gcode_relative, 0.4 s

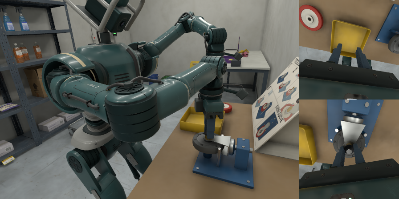R 428 -46 104, 0 0 -100, 37 -93 0, 25. L 403 187 175, -1 1 -100, 0 -100 -1, 40. Base. Camera 500 -570 419, -44 83 -35, 89 44 -7

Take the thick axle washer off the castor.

T1 G91 G1 X-0.1 Y-0.3 Z6.1 A0.0 B0.0 C0.0 S0.0
